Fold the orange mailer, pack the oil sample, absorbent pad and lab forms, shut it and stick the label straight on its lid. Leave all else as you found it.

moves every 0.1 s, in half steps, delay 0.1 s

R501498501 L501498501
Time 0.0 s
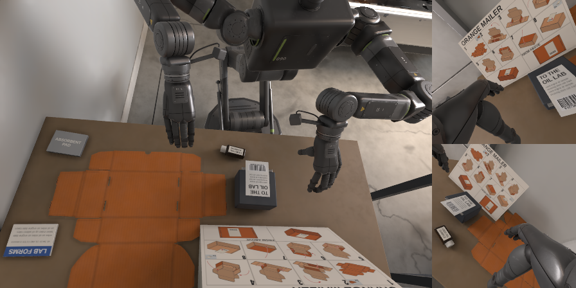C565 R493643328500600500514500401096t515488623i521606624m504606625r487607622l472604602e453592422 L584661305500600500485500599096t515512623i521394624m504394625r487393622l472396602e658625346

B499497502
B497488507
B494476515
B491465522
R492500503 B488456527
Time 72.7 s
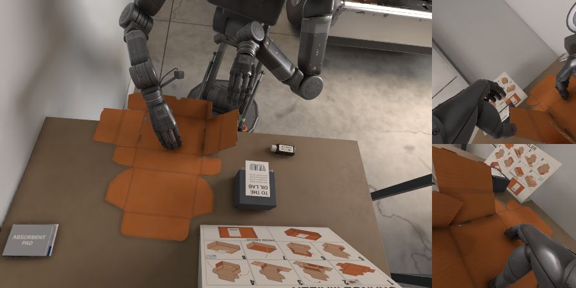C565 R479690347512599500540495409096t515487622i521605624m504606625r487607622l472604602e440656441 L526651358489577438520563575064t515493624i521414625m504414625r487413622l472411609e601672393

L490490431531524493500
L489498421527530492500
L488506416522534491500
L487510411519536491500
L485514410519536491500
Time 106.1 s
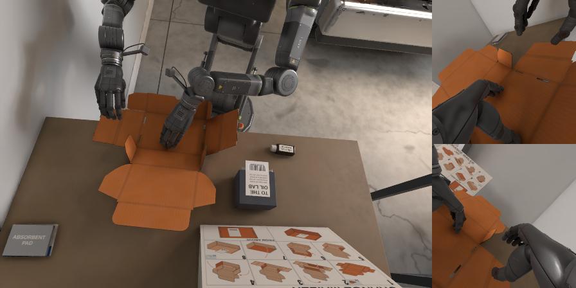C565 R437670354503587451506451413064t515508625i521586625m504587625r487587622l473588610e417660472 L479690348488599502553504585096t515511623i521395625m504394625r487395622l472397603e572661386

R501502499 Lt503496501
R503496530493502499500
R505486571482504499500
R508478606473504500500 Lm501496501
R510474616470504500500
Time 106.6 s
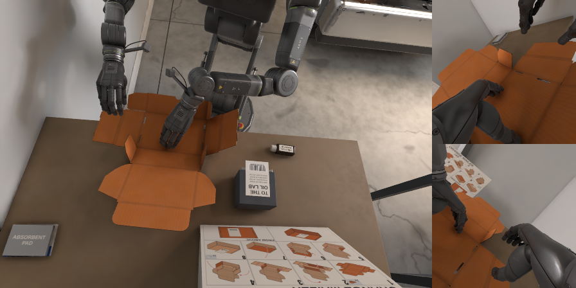C565 R438668362503583444504444417064t515508625i521586625m504587625r487587622l473588610e418661487 L479690348488599502553504585096t515512623i521395625m504395625r487395622l472397603e572661386

R511486600467502497500
R509506579465500497500
R505528554462496497500
R501544534460492499500
R499552521460490496500
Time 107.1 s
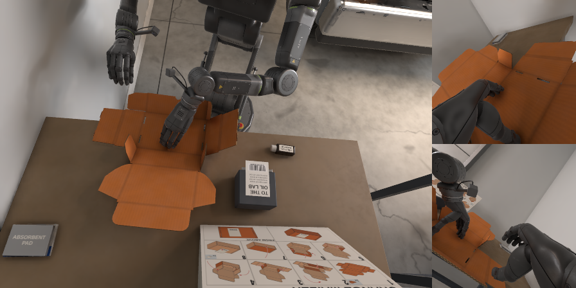C565 R440667382504565424503424435064t515508625i521586625m504587625r487587622l473588610e427662510 L479690348488599502553505585096t515511623i521395625m504394626r487395622l472397603e572661386

R499556516460490496500
R500554508460490496500 Lm501496500
R500556500462490497500
R499542475467490497500
R499522448476490497500
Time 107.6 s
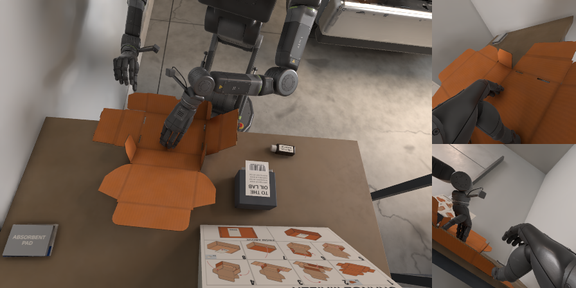C565 R440679386512536407505407465064t515508625i521586625m504587625r487587622l473588610e433666512 L479690348488599502553505585096t515511623i521395625m504394625r487395622l472397603e572661386

R501488438487490499500
R504458446496490499500
R518440460503488500500 Lt503496501
R537440463507486501500 Lm501496500
R558452467513484504500
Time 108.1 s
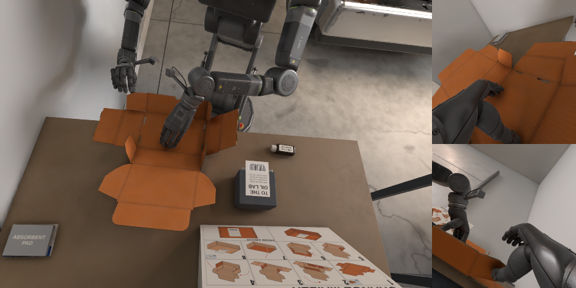C565 R442675375521525406506403476066t514506624i521586625m504587625r487587622l473588610e430669499 L479690348488599502553505585096t515512623i521395625m504395625r487395622l472397603e572661386

R572472469520482505500
R577494479526484508500t502503500
R573512486527488509500t503503500
R559526495526492508500t503503500
R545534501521492506500t503502500
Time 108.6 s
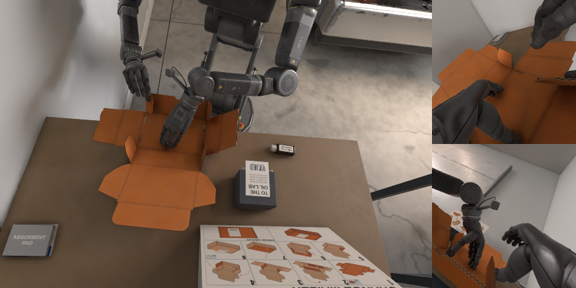C565 R458670369531541414515409461064t513507624i521586625m504587625r487587622l473588610e423665493 L479690348488599502553504585096t515512623i521395625m504395625r487395622l472397603e572661386

R526526502t503501500
R511514500t502500500
R493496496499502499500t502499500
R479484494494506497500t501498500
R460472493484512494500 Lt503496500
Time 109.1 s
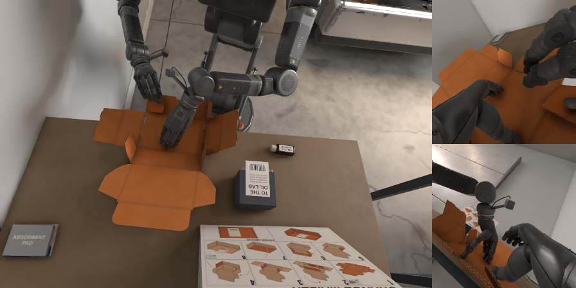C565 R464674370532550420519413454062t516510624i521586625m504587625r487587622l473588610e422664492 L479690348488599502553504585096t515512623i521395625m504395625r487395622l472397603e572661386

R443470494476518491500t500498500
R434480501470522491500t500498500 Lm500496501
R431496510469524493500t499498500 Lt505496501
R438510516470524494500t499499500 Lt504495501
R444518519474522495500
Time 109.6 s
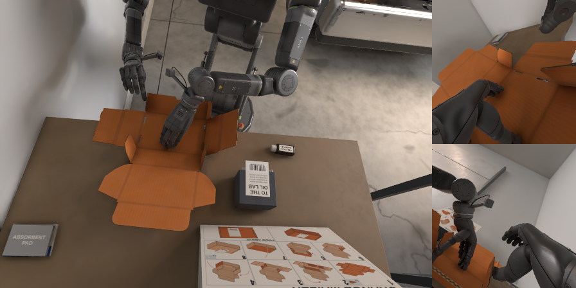C565 R451668370522531408508405470064t516507624i521586625m504587625r487587622l473588610e431670497 L479690348488599502553504585096t515512622i521395625m504394625r487395622l472397603e572661386

R461516513483516498500t499500500
R482508502493508499500
R496502496
hold
Lm500497500
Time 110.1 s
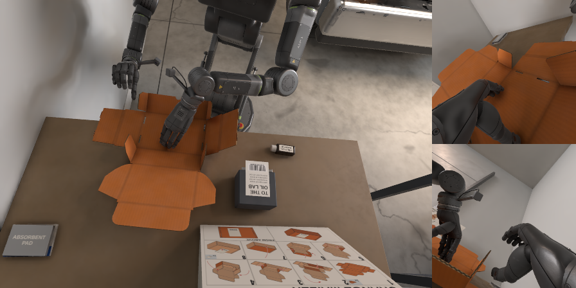C565 R442670373512518402503402482064t515507624i521586625m504587625r487587622l473588610e438675499 L479690348488599502553504585096t515512622i521395625m504394625r487395622l472397603e572661386

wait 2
R500502494
R498504493
R497504492
Lm501498501
hold
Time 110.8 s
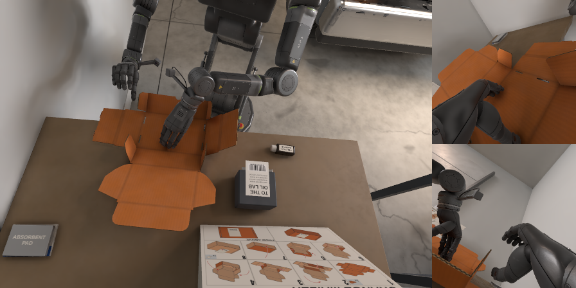C565 R442671373512518402503402482064t515507624i521586625m504587625r487587622l473588610e438675498 L479690348488599502553504585096t515512622i521395625m504394625r487395622l472397603e572661386

hold
hold
hold
hold
hold
hold
Lm500498501
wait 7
R486506501511506500500
R473512505521512501500
R463522507530518500500
R462534506527520500500
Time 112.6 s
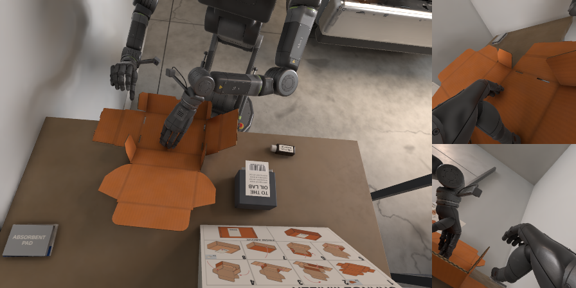C565 R439672374507527404502404473064t515507624i521586625m504587625r487587622l473588610e438674502 L479690348488599502553504585096t515512622i521395625m504394625r487395622l472397603e572661386

R473564500507520501500
R490588490487520502500 Lm500499501
R502580466480514501500
R502552445486510501500
R501510441495504506500
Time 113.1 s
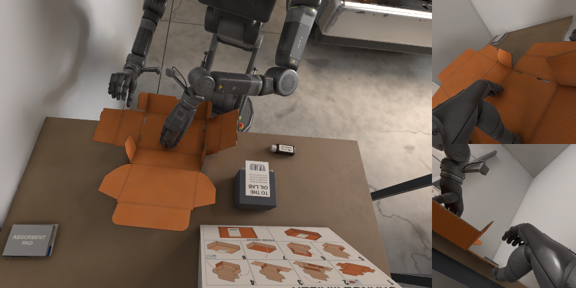C565 R434688371493525404498403475064t515507624i521586625m504587625r487587622l473588610e450681494 L479690348488599502553504585096t515512622i521395625m504394625r487395622l472397603e572661386

R498482452499502510500
R499454472502500518500
R504442487504500523500
R513424495504500528500
R524414495504500531500t500502500
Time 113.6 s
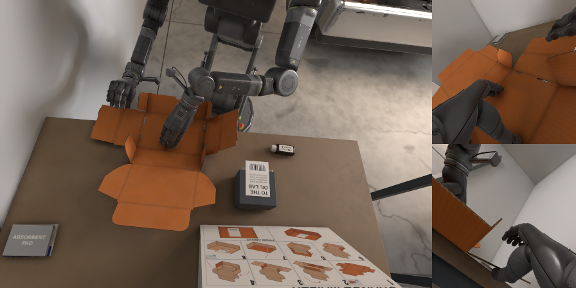C565 R435680363488524404510404475066t515505624i521586625m504587625r487587622l473588610e447681491 L479690348488599502553505585096t515512622i521395625m504395625r487395622l472397603e572661386

R544410491503500532500
R566418490503500530500t500504500
R580444490502500521500
R586466490502500513500t500504501
R576490489t501504501 Lm501499500
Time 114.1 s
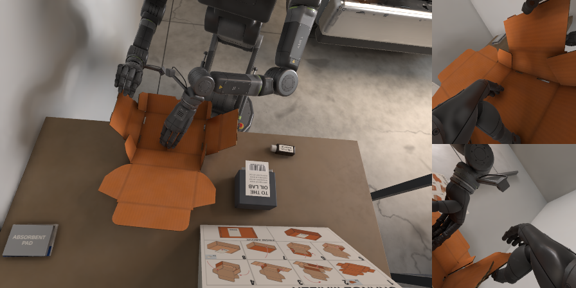C565 R446662362483523404531409473065t514506624i521586625m504587625r487587622l473588610e447681491 L479690348488599502553505585096t515512622i521395625m504395625r487395622l472397603e572661386

R562500489
R539504493500498500500
hold
R494502497
R473500500500500497500t502501500 Lm500499501
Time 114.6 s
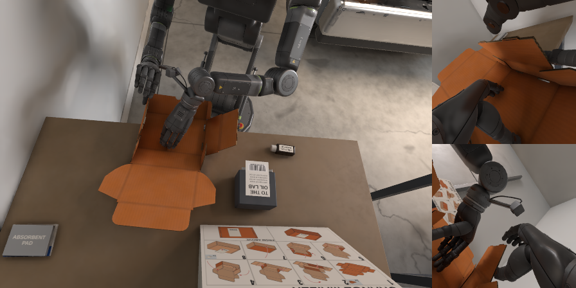C565 R459661361483522404534410473063t514509625i521586625m504587625r487587622l473588610e455684490 L479690348488599503553504585096t516512622i521395625m504394625r487395622l472397603e572661386

R442500504
R415502509500500494500t502499499
R403510525500500489500 Lt503494502m500499502
R407520542499500483500t501498499
R429520559499500483500t500498500
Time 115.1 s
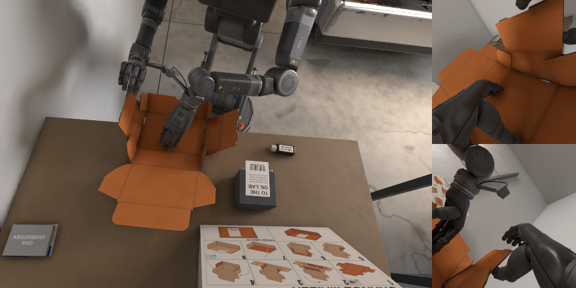C565 R443662365484523404529408473062t516509624i521586625m504587625r487587622l473588610e444679495 L479690348488599502553504585096t516513622i521395625m504395625r487395622l472397603e572661386

R453514565499500486500
R478506545500502492500 Lt503494501
R492504517t499500500
Lt503495501
R500502494500500500500 Lt503496501
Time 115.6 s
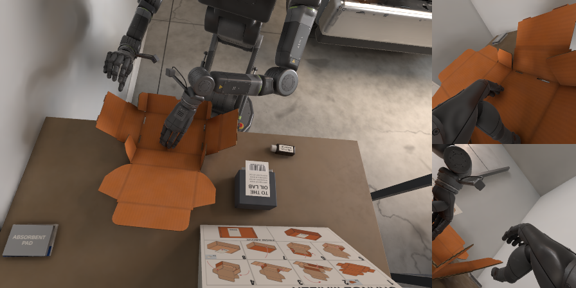C565 R434664376486523404521406474064t515507624i521586625m504587625r487587622l473588610e443676504 L479690348488599502553505585096t515511622i521395625m504394626r487395622l472397603e572661386

hold
Lm500499500
hold
hold
hold
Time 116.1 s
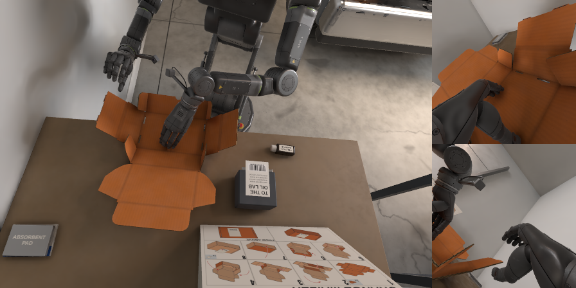C565 R434664376486523404521406474064t515507624i521586625m504587625r487587622l473588610e443676504 L479690348488599502553504585096t515512622i521395625m504395625r487395622l472397603e572661386

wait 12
Lm501498502
hold
hold
hold
hold
Lm500498500
hold
hold
hold
hold
hold
hold
R502492489514500497500t500505500i500497500m500496500r500496500l499499500
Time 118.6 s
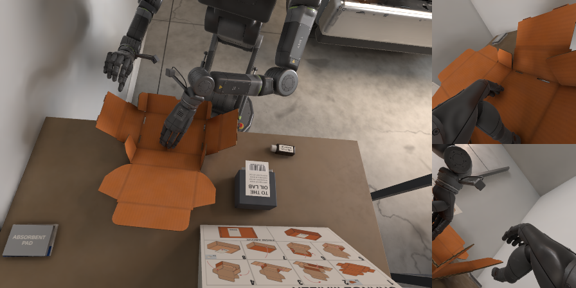C565 R434664376486523404521406474064t515507624i521586625m504587625r487587622l473588610e443676504 L479690348488599502553504585096t515512622i521395625m504395625r487395622l472397603e572661386

R505484483525500493500t500510500i500491500m500490500r500491500l499494500
R509478478535500492500t500513500i500488500m500488500r500488500l499492499
R510478477538500492500t500512500i500488500m500488500r500488500 Lm501498500
R510476474539500490500t500502500i500498500m500499500r500494500l500494499
R510476474539500490500t501514498i500492499m500496499r500495500l500493500
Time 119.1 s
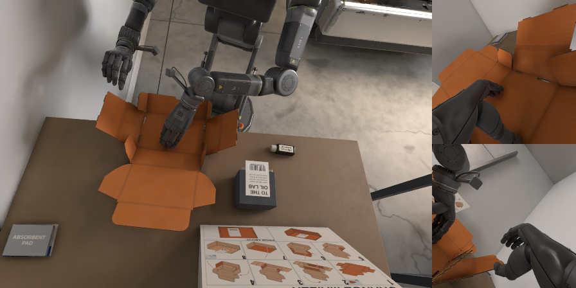C565 R436661372488546412516414452038t515521624i521573626m504573625r487574622l472579609e434671501 L479690348488599502553504585096t515512622i521395625m504394625r487395622l472397603e572661386

R510476474539500490500t500501500i500496500m500496500l500495500
R510476474539500490500t500502500l500496500
R510478474542500490500t500507499i500495499m500497500
R509478473542500490500t502522494i500488497m500495498 Lm500499501
R509478473541500491500t500499501i500501500m501500500
